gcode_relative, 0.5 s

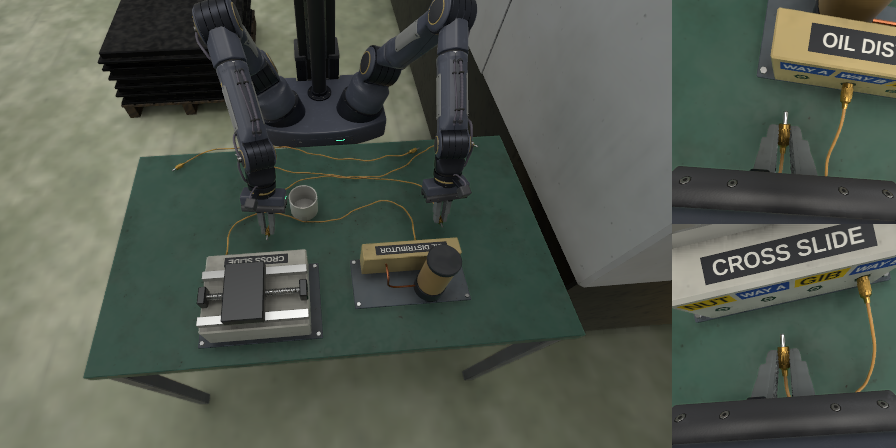R 585 -176 931, 34 -4 -94, -13 -99 -1, 12. L 587 301 930, 33 3 -94, 6 -100 -1, 12. Base. Camera 1096 -37 1785, -51 5 -86, 9 100 0

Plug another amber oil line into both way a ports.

T1 G91 G1 X32.0 Y4.0 Z-22.2 A-0.2 B0.4 C5.9 S0.0
T2 G91 G1 X30.1 Y-10.8 Z-22.7 A-0.2 B0.0 C-2.9 S0.0
